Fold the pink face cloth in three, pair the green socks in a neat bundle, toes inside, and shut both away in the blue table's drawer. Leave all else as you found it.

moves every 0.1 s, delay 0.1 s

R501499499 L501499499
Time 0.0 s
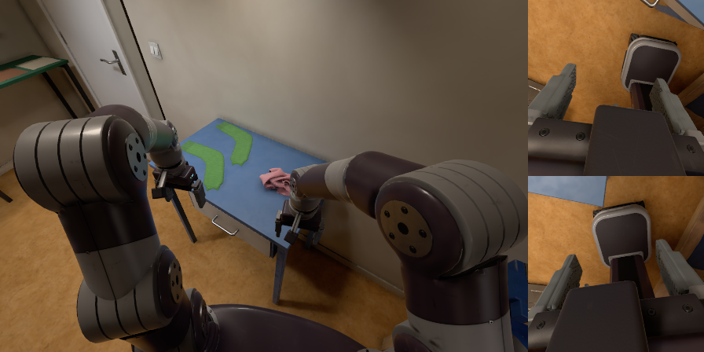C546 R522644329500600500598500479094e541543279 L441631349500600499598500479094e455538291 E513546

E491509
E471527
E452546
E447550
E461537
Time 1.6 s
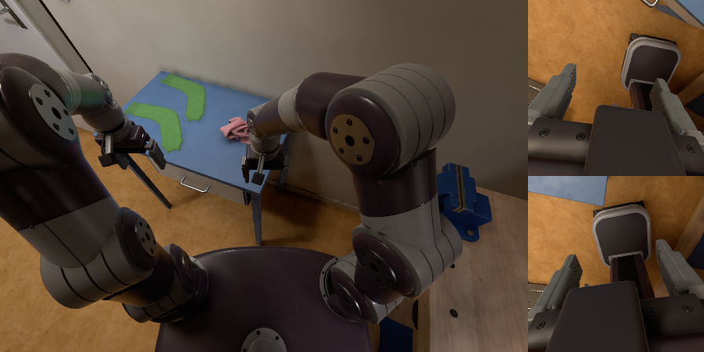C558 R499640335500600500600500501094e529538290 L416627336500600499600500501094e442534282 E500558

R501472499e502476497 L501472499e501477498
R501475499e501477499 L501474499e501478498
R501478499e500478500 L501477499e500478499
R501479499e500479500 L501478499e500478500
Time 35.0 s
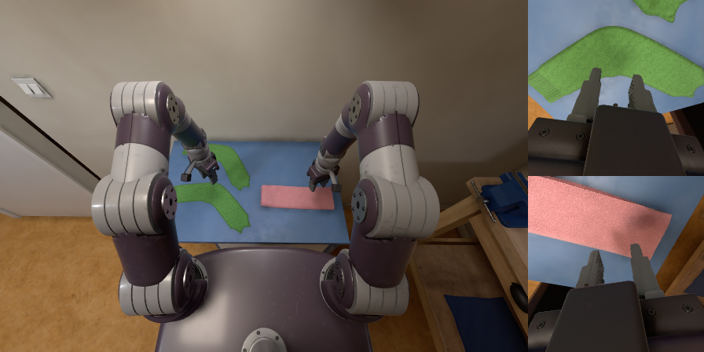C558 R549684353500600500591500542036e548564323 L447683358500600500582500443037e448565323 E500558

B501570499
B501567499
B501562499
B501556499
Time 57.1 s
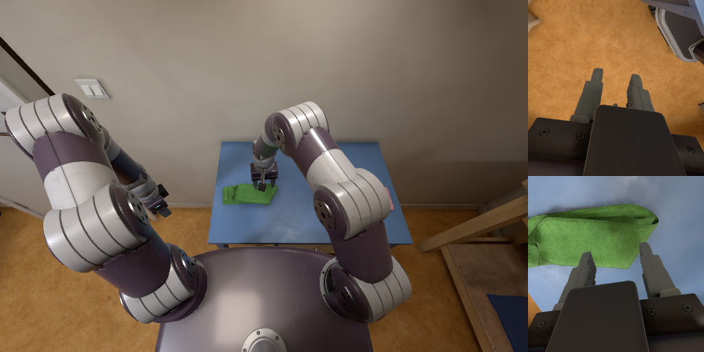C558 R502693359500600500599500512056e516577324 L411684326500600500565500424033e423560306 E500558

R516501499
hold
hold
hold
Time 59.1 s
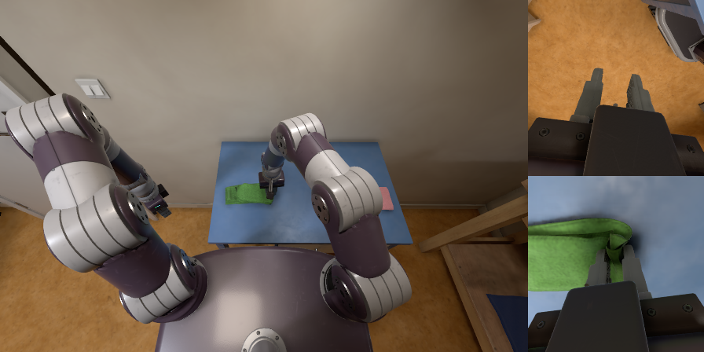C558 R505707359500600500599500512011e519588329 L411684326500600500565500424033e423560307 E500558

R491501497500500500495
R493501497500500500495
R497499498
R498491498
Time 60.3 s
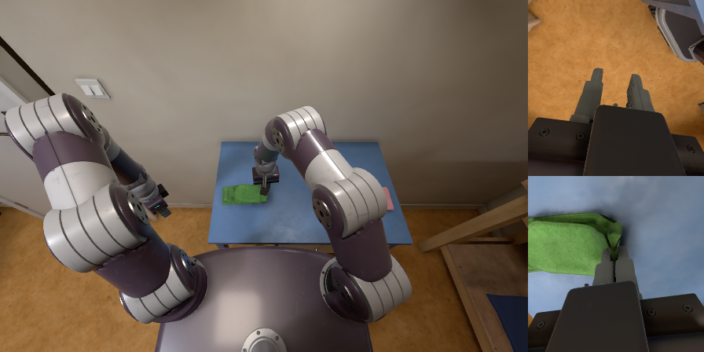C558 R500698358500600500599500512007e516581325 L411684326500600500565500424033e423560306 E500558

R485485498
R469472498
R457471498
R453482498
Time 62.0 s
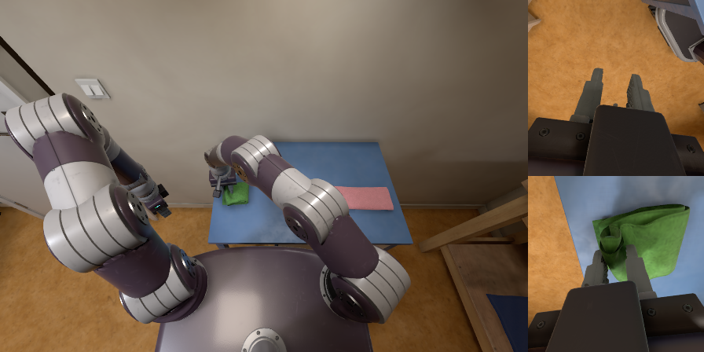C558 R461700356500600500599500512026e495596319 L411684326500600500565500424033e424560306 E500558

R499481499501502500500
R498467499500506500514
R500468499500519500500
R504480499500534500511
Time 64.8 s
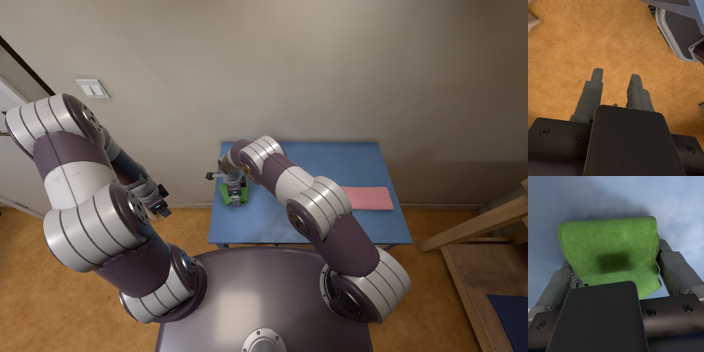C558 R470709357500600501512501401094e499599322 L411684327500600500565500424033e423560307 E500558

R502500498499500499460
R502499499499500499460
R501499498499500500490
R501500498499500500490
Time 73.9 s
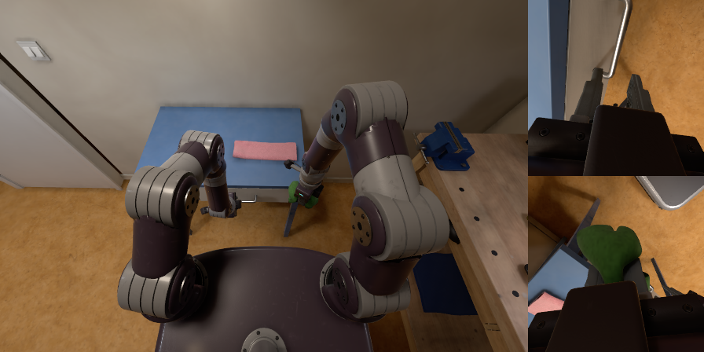C558 R534681338500600499445500416020e538559314 L469721351509587549503549413033e465601327 E500558

hold
L500499500501500499500
hold
hold
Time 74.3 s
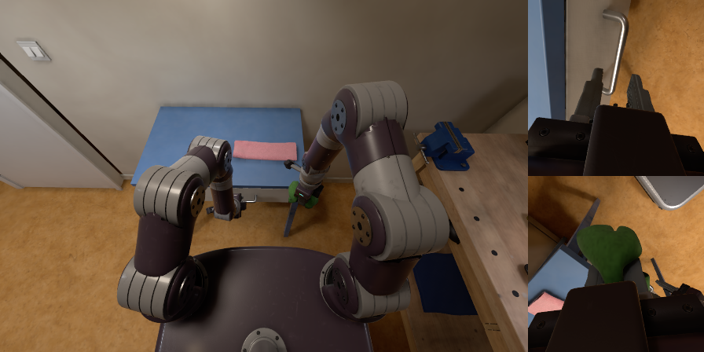C558 R534681338500600499445500416020e538559315 L472722352511585552500552415033e467604327 E500558

L501508504
L502517509
L503522511
L503522512
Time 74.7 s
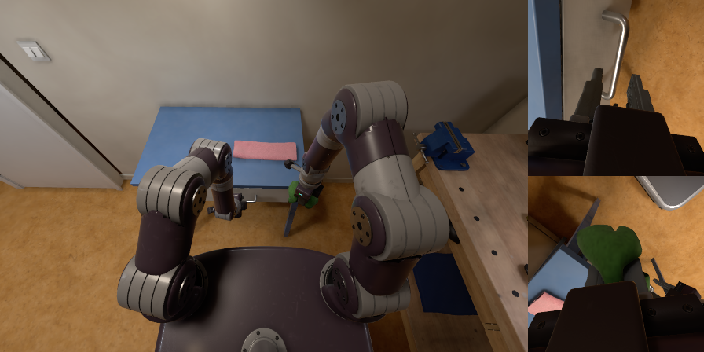C558 R534681338500600499445500416020e538559315 L473726354511585552500552415033e467607328 E500558

L503522511
L503519510500500500484
L502512506
L501504503500500500482
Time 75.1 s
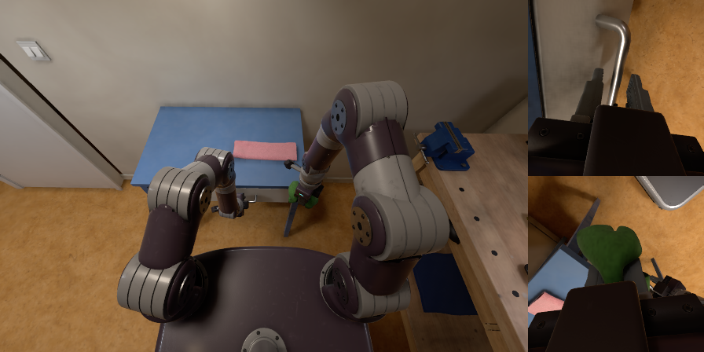C558 R534681338500600499445500416020e538559314 L474735359511585552500552415018e467617329 E500558

L500499501
L499500500
hold
hold
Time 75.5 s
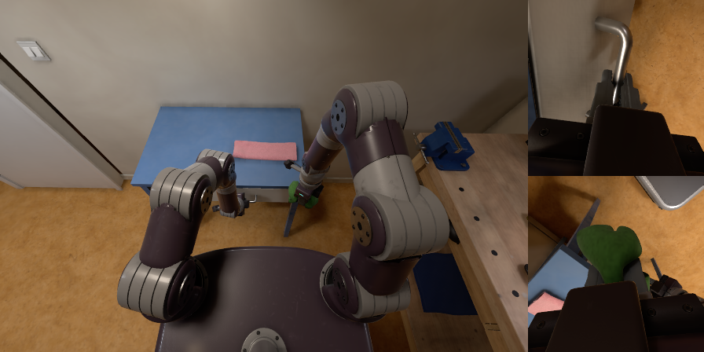C558 R534681338500600499445499416020e538559315 L474737360511585552500552415012e467618329 E500558

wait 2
L500499491499500500500
L499499480497500500500
L499500465494500500500
L500500455490500500500
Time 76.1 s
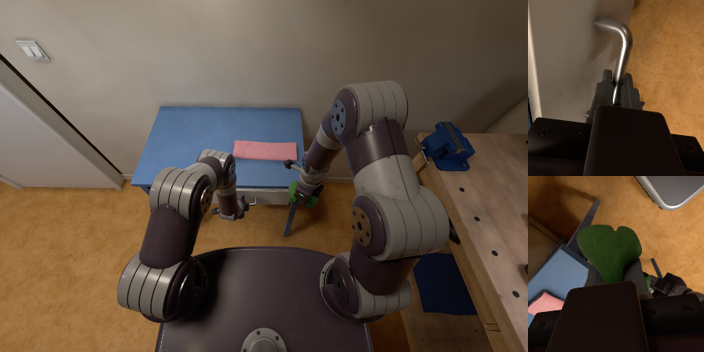C558 R534681338500600499445499416020e538559314 L474736355511586550500550414012e468617328 E500558

L500500448487500501500
L500500448486500501500
L500501448485500502500
L501501448484500502500
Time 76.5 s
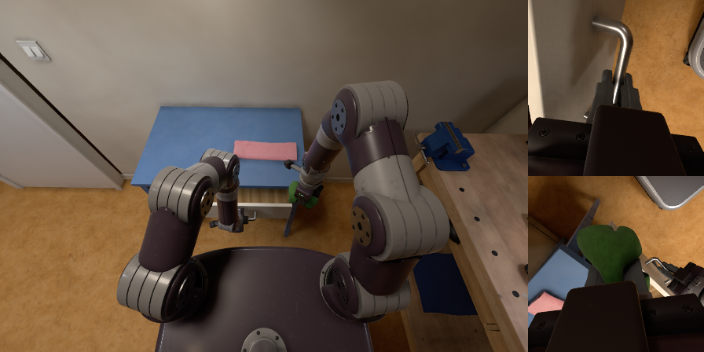C558 R535681338500600499445499416020e538558314 L474736335510593535500535406012e471614326 E500558

L501501448484500503500
L501501448484500503500
L502501447485500504500
L502501449486500505500
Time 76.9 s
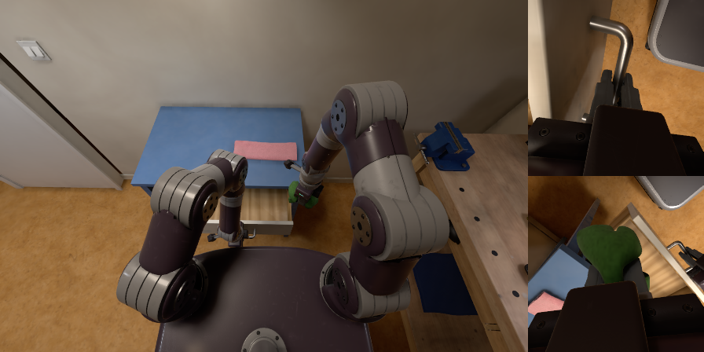C558 R535681338500600499445500416020e539559314 L474736315506599515500515401012e477612324 E500558

L502501458489500504500
L503501470493501503500
L503501483496501501500
hold
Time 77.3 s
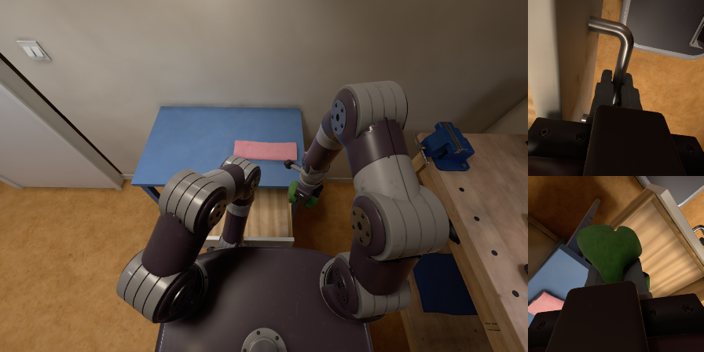C558 R535681338500600499445500416020e539559315 L473736300501600503501503400012e484613319 E500558

hold
hold
hold
L504501500500500500520
L504497500
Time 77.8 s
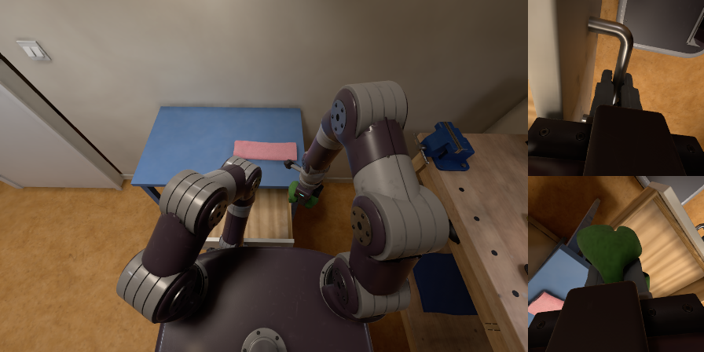C558 R535681338500600499445500416020e539559315 L473736299501600502500502400012e485613319 E500558

L502479499
L500460500499500500500
L499451500
R498499498 L498451501499499500500
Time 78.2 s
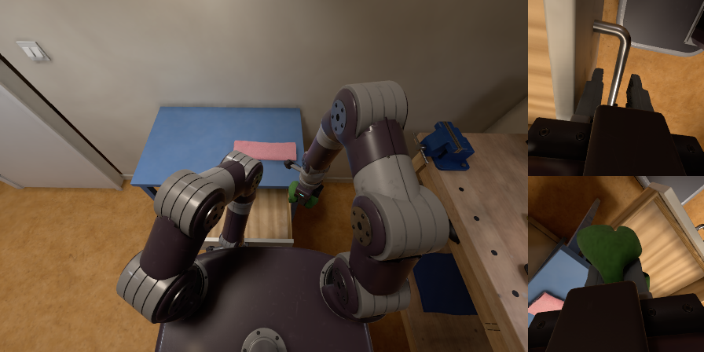C558 R534681338500600499445499416020e538559315 L474728299501600501500501400032e485605319 E500558

R493503497500497500500 L494453510499494501500
R486508495501493500500 L488457521499487501506
R477513493501489500500 L480466536499479500500
R469517491500486500500 L473474547500472500504
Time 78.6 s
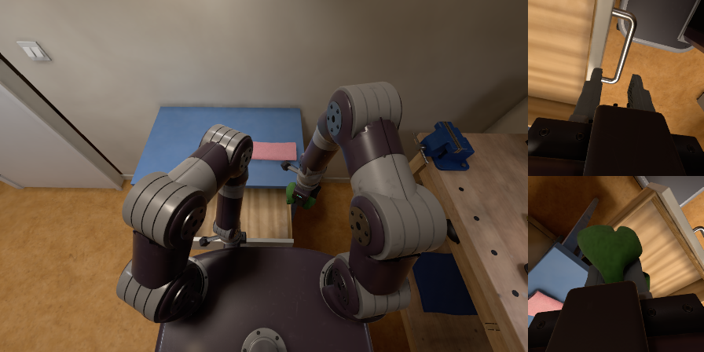C558 R531683337500600500450500414020e535560316 L471709304500600500509500400038e478584319 E500558

R465518491500483500500 L469478553500469500500
R465519490500483501500 L470478554500468501503
R466519489501482501500 L471477554500468501500
R467519489501482501500 L473477553500468500503
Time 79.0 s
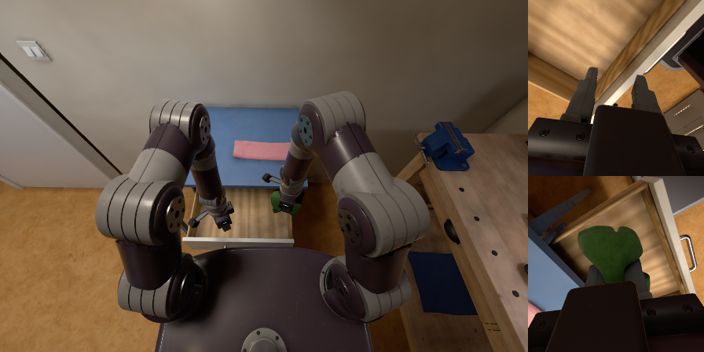C558 R519691334501600499470500405020e525566316 L461700324501600500548499413045e460572321 E500558

R468520490501483501500 L474479553501469500500
R472521491500485501500 L476482553501471500500
R479523493500488501500 L487487554503476500500
R488525495500492501500 L499493552504481499500
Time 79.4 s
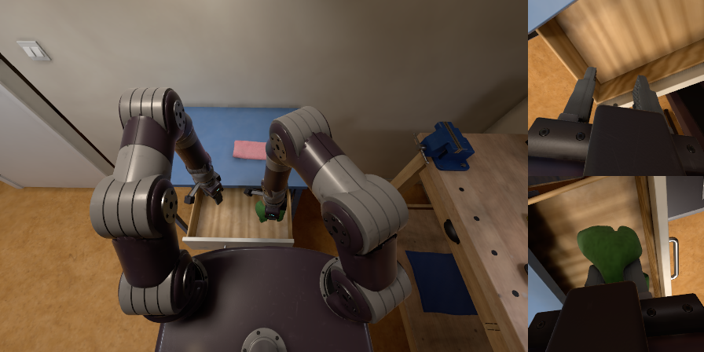C558 R506700330501600500492500400020e514574316 L450691346501600500581499442048e450567323 E500558

R495526497 L509498550505486498500
R499526499 L514500549505489497503
R500526499 L516501548506490497500
R501526499 L515501547506491497500
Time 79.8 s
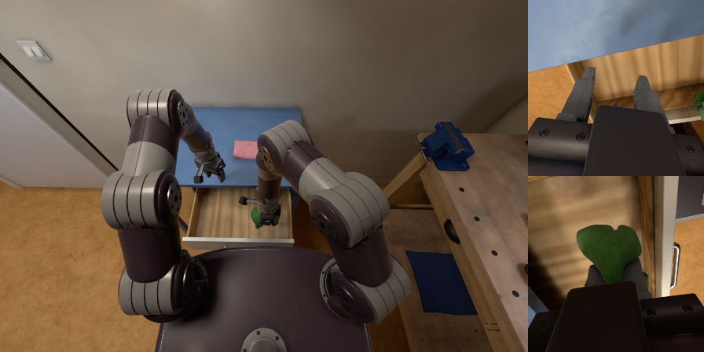C558 R502711329500600500498500400020e509585318 L452690367503600505592499462051e451573328 E500558

R501526499e501527500 L516501547506491496500e504512509
R501526499 L516502547505491495500
R501525499 L516502547505491495500
R500526499 L516502547505491495500
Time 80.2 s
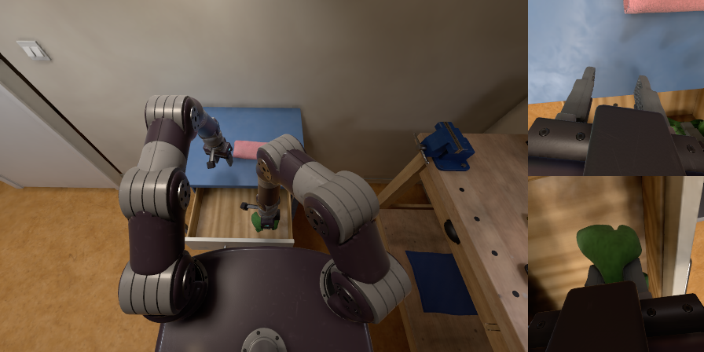C558 R502722328500600500498500400020e508596319 L458692387507599513597497475051e453581334 E500558

R500526499 L516501547505490495500
R501526499 L515501546505491495500
R501526500 L513501541505492496500
R500527499 L511501534504494496500
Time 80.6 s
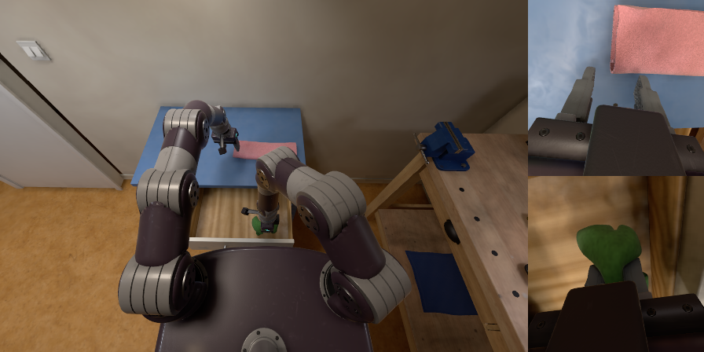C558 R502733328500600500499500400020e508607320 L463693406511598519599491488051e455595339 E500558

R500526499e508530488 L507500520503496497500e501523503
R500523499501498500530
R501512499
R501502499500499500540
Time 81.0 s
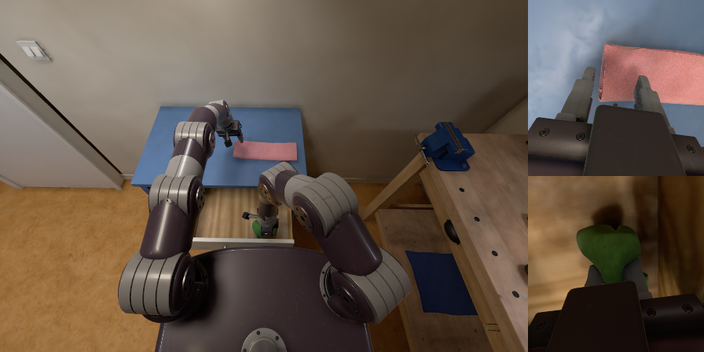C558 R502745328500600500499500400034e510619317 L466693416513596523599488494051e456605341 E500558

R500497500500500500530
hold
hold
hold
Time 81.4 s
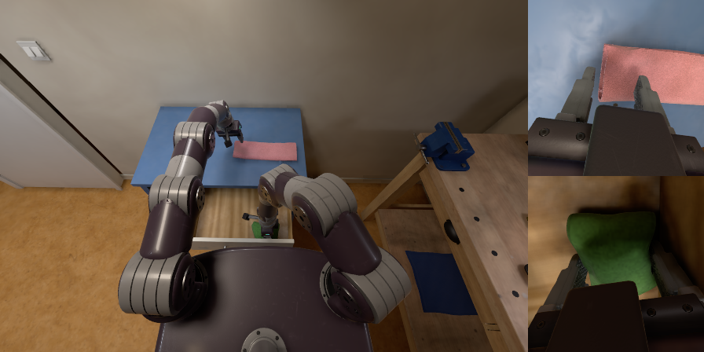C558 R502745328500600500500500400080e510620317 L466694416513596523599488494051e455605341 E500558

hold
hold
L501499498
L502498498
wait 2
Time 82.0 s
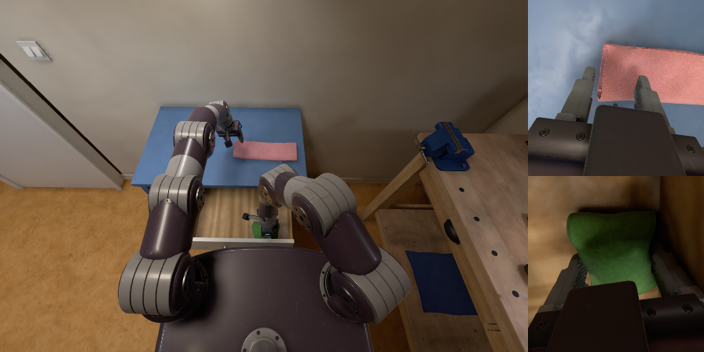C558 R502745328500600500500500400080e510620317 L467693416514596523599488494051e456605341 E500558

hold
R501475499
R500451499
R500440499
R501441498500500500503
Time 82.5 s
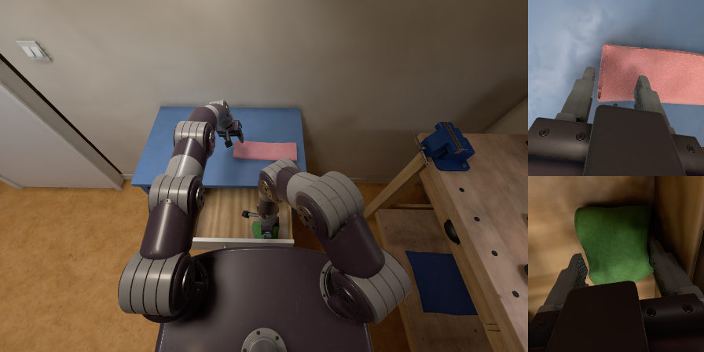C558 R502736328500600500500500400080e510610316 L467693416514596523599488494051e456605341 E500558

R501440500
R502441502499499500497
R506447514500492500500
R511455528501485500495
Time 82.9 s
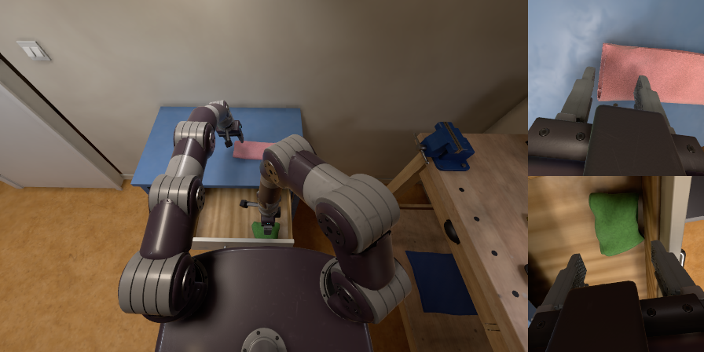C558 R502711329499600501501501400080e513587313 L467693416514596523599488494051e456605341 E500558

R517471544502477501500
R522484555502471502496
R524493560503468502500
R524494561505468501495
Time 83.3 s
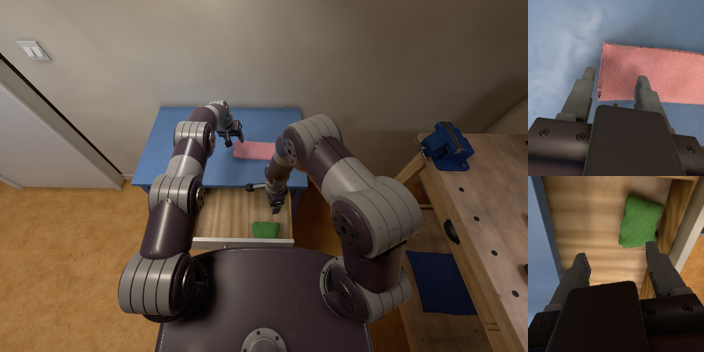C558 R508698346496600503530504405071e522578317 L467693416514596523599488494051e456605341 E500558

R524495561506468500500
R524494561507468500495
R524494562507468500500
R524495562508468499496
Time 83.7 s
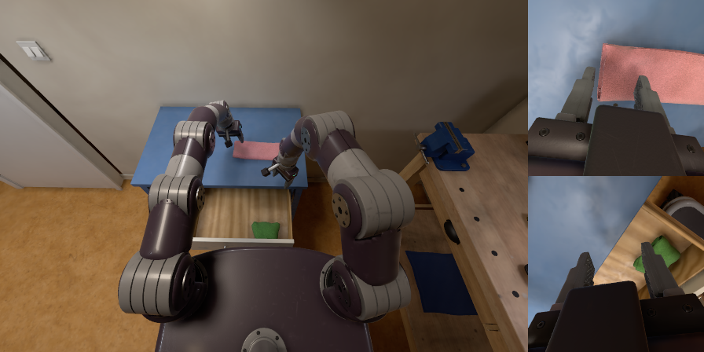C558 R517696371493599507569511429061e531583326 L467693416513596523599488494051e456604341 E500558

R524495562508468498500
R524495561508468497495
R524494562509469497500
R523495558509471497500
